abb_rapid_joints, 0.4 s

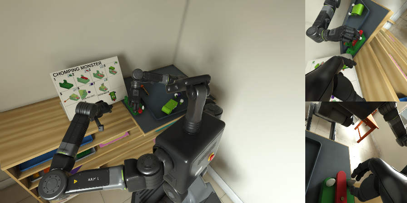R joints 90 28 -74 82 119 -92 -86, 474 -61 851, 2 11 -99, -76 65 6, 18, tips 15 31 124, 24 64 126, 6 65 125, -10 41 64, -22 40 57. L joints 85 57 -63 114 91 -61 -45, 517 160 903, 47 0 -88, 0 100 0, 96, tips 15 12 123, 24 -106 124, 6 -106 125, -10 -40 66, -21 -39 60. Torso joints 171. Base. Camera -86 457 1663, 46 -56 -69, -69 -71 12
T_ROB_R: MoveAbsJ [90.2,28.1,-73.8,81.8,119.4,-91.8,-85.7], vmax, fine, tool0;
T_ROB_R: g_MoveTo 18.2;
T_ROB_R: Set_thumb [14.9,31.0,124.2];
T_ROB_R: Set_index [24.1,63.9,125.8];
T_ROB_R: Set_middle [6.3,64.5,125.3];
T_ROB_R: Set_ring [-10.1,41.2,63.5];
T_ROB_R: Set_little [-21.9,40.1,57.3];
T_ROB_L: MoveAbsJ [85.2,57.0,-62.8,113.5,91.0,-61.3,-45.4], vmax, fine, tool0;
T_ROB_L: g_MoveTo 96.0;
T_ROB_L: Set_thumb [15.1,12.2,123.0];
T_ROB_L: Set_index [23.6,-105.9,124.3];
T_ROB_L: Set_middle [6.4,-106.2,125.1];
T_ROB_L: Set_ring [-9.6,-39.9,65.8];
T_ROB_L: Set_little [-21.3,-38.7,60.0];
Set_torso [171.2];
Set_base [0.0,0.0,0.0];

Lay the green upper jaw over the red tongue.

T_ROB_R: MoveAbsJ [91.5,28.6,-72.9,82.4,120.3,-93.0,-84.6], vmax, fine, tool0;
T_ROB_R: g_MoveTo 36.9;
T_ROB_R: Set_thumb [14.9,18.6,124.2];
T_ROB_R: Set_index [24.1,74.9,125.1];
T_ROB_R: Set_middle [6.3,75.4,125.2];
T_ROB_R: Set_ring [-9.8,39.9,65.6];
T_ROB_R: Set_little [-21.6,39.8,58.6];
T_ROB_L: Set_thumb [15.1,12.3,122.7];
T_ROB_L: Set_index [23.7,-105.4,124.8];
T_ROB_L: Set_ring [-9.6,-40.3,65.5];
T_ROB_L: Set_little [-21.1,-38.6,60.0];
Set_base [0.1,0.1,0.0];
